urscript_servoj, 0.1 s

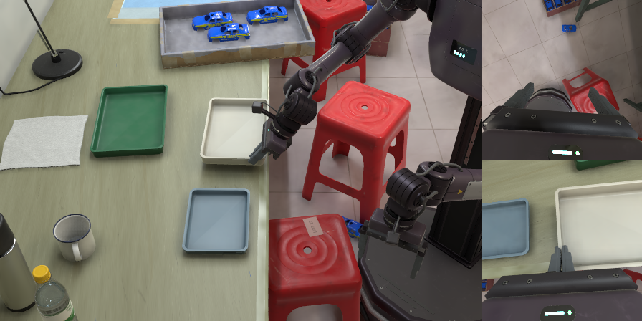R joints -6 36 -4 111 -32 -81 94, 480 -373 57, 39 -41 -82, -73 -68 0, 2. L joints 16 3 -29 96 21 -103 27, 508 86 65, 14 3 -99, 33 -94 1, 110. Torso joints 699. Camera 1280 487 1142, -48 -55 -68, -73 68 -3
servoj([-0.1055, 0.6246, -0.0682, 1.9418, -0.5603, -1.4106, 1.6486]) # right
rq_move(250) # right
servoj([0.2726, 0.0500, -0.5044, 1.6793, 0.3611, -1.8016, 0.4746]) # left
rq_move(0) # left
set_torso([0.699])

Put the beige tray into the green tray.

servoj([-0.0664, 0.5098, 0.1001, 1.9458, -0.6538, -1.4646, 1.5180]) # right
rq_move(255) # right
servoj([0.2736, 0.0494, -0.5052, 1.6773, 0.3610, -1.8011, 0.4752]) # left
